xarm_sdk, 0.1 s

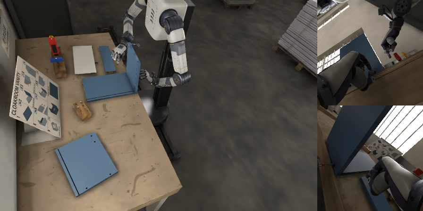R 367 41 914, 33 34 -88, 61 64 47, 0, tips 21 44 80, 18 48 125, 6 44 75, -10 41 66, -23 39 60. L 256 138 856, 98 -13 -12, -12 1 -99, 0, tips 18 -36 107, 20 -55 107, 7 -45 63, -10 -43 56, -22 -42 51. Base. Camera 654 1202 1888, -35 -55 -76, -92 36 16
right.set_servo_cartesian([366.8, 40.7, 914.5, 152.0, 0.2, 136.3])
right.set_gripper_position(0)
right.move_thumb(21.3, 44.1, 80.4)
right.move_index(17.5, 47.8, 124.5)
right.move_middle(6.0, 43.9, 74.6)
right.move_ring(-9.8, 40.6, 66.2)
right.move_little(-22.7, 38.9, 59.7)
left.set_servo_cartesian([256.1, 138.4, 856.5, -97.0, -0.5, -97.3])
left.set_gripper_position(0)
left.move_thumb(18.2, -35.9, 106.7)
left.move_index(19.5, -54.7, 106.8)
left.move_middle(6.6, -45.1, 62.6)
left.move_ring(-10.1, -43.3, 55.9)
left.move_little(-22.2, -41.5, 51.3)
base.move(0.0, 0.0, 0.0)

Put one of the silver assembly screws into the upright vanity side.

right.set_servo_cartesian([366.9, 40.9, 914.5, 152.0, 0.2, 136.3])
right.move_thumb(22.0, 44.5, 80.7)
right.move_index(17.6, 48.4, 124.9)
right.move_middle(5.9, 43.2, 74.6)
right.move_ring(-9.8, 40.1, 66.8)
right.move_little(-22.6, 38.9, 59.6)
left.set_servo_cartesian([257.9, 138.9, 856.8, -100.1, -1.1, -100.9])
left.move_thumb(19.0, -42.3, 102.7)
left.move_index(19.8, -51.8, 106.1)
left.move_middle(6.5, -45.2, 62.5)
left.move_ring(-10.1, -43.5, 55.6)
left.move_little(-21.5, -41.7, 52.2)
base.move(0.0, 0.2, 0.0)
